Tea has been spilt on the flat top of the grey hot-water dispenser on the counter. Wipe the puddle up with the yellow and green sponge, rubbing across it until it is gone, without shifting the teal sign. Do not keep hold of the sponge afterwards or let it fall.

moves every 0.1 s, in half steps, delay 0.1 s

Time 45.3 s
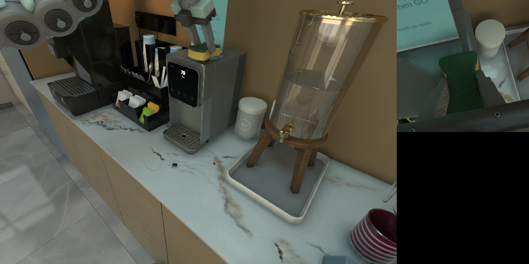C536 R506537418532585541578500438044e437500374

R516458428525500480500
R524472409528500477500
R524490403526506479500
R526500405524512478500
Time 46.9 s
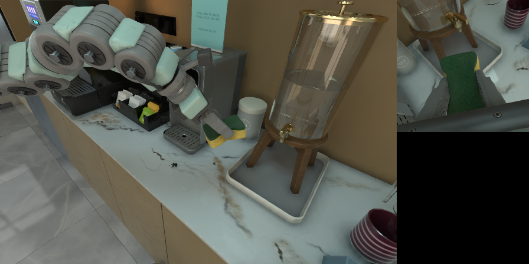C536 R521572352567572517525500403044e421534357

R507600435497536513500
R508600437499534514500
R506598441500534513500
R505600442500534513500
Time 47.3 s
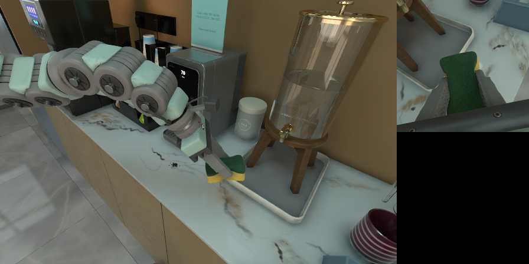C536 R522593339562579500500500400044e423542352

R504604451500534513500
R506602459502534512500
R503594469502528512500
R499582480503520510500
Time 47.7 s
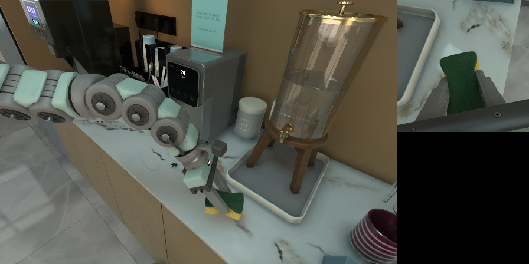C536 R523615330553584486475500403044e428547345

R500560487502512506500
R498546494503504503500
R497532500
R502518499
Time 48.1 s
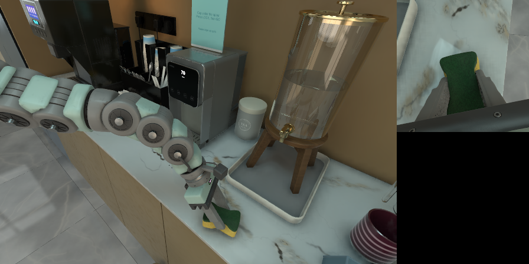C536 R523628327548586484468500405044e434549339

hold
R498504501
hold
hold
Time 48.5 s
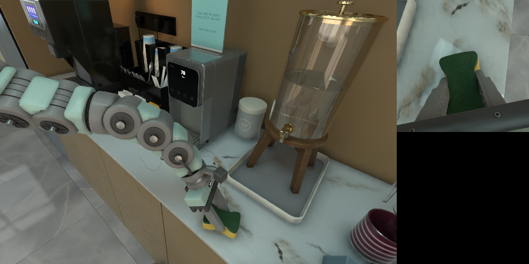C536 R523629327548586484469500405044e434550338

R500502500500500500538
hold
hold
hold
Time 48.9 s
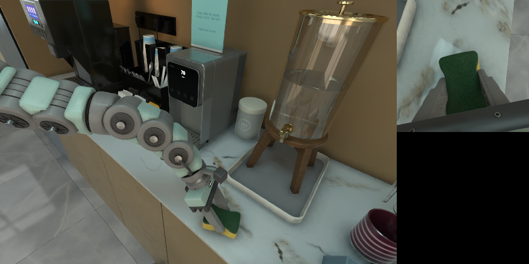C536 R523629327548586484469500405055e434550338

hold
hold
hold
hold
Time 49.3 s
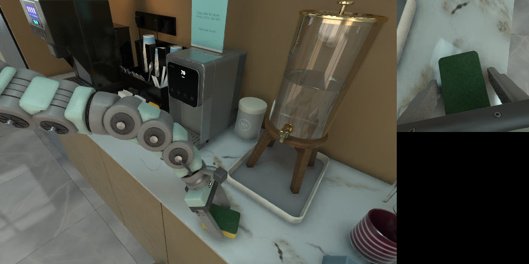C536 R523629327548586484469500405082e434550338

R498496501500500500508
R489480506
R478460510500500500521
R467438514
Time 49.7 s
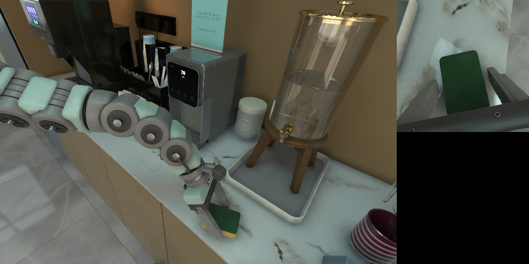C536 R521626328548586484469500405082e433550339

R459426513498500501528
R454418514
R456420515
R463432512
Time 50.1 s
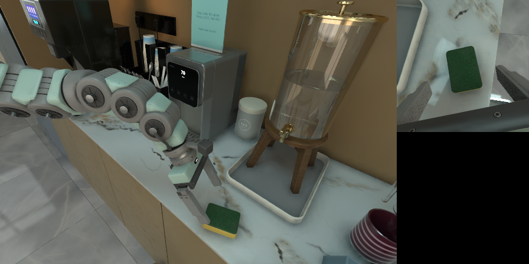C536 R513610331548586485469500405110e423548349

R470448511e482476535
R484472505
R494488502
hold
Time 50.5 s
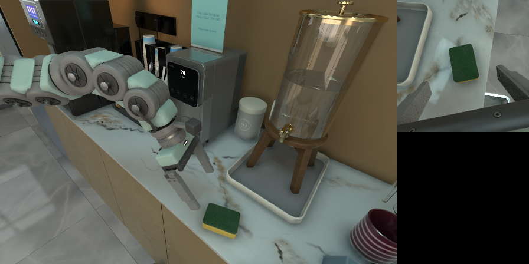C536 R508601333548586484469500405110e419544357

R500500500
hold
hold
hold
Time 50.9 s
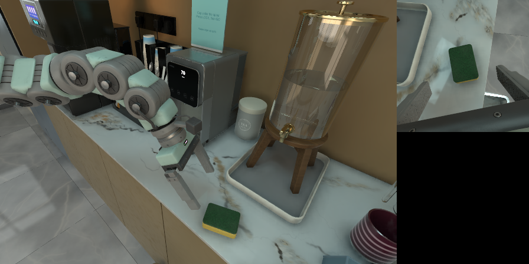C536 R508601333548586484469499405110e419544357

hold
hold
hold
hold
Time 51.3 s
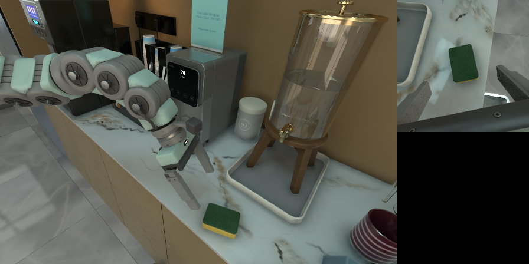C536 R508601333548586484469499405110e419544357

hold
hold
hold
hold
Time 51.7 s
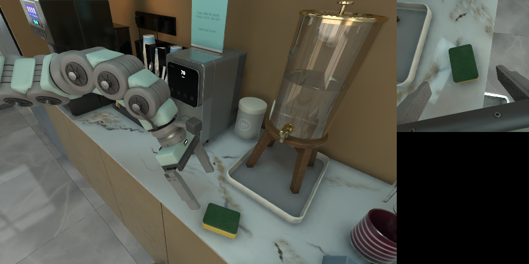C536 R508601333548586484469499405110e419544357

hold
hold
hold
hold
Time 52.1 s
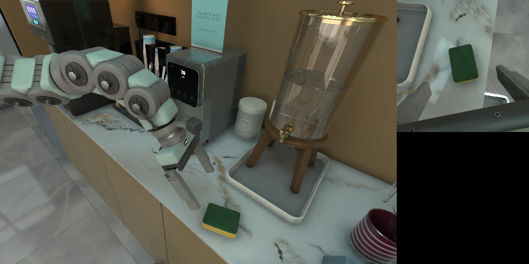C536 R508601333548586484469499405110e419544357

done
